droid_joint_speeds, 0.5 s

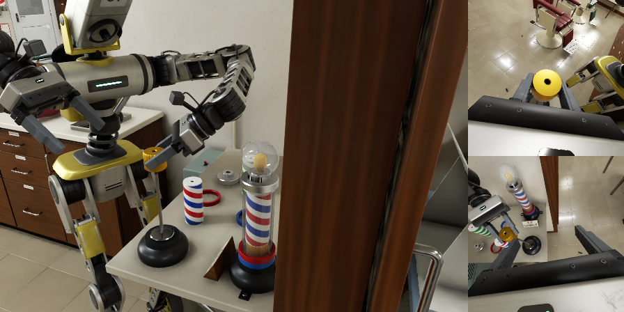R joints 144 67 -121 118 -75 55 15, 462 -209 1167, 58 40 -71, 57 -82 0, 110. L joints 102 18 -108 72 -18 71 -88, 435 -54 1060, -45 -69 -57, -83 55 -1, 48. Torso joints 411. Base. Camera 1098 -396 1399, -68 60 -42, 66 75 0

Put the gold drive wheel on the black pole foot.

[0.00, 0.00, 0.00, 0.00, 0.00, 0.00, 0.00, 0.00, -0.10, -0.03, -0.08, -0.02, 0.00, -0.07, -0.13, 0.65, 0.002, 0.000, 0.000, 0.000]
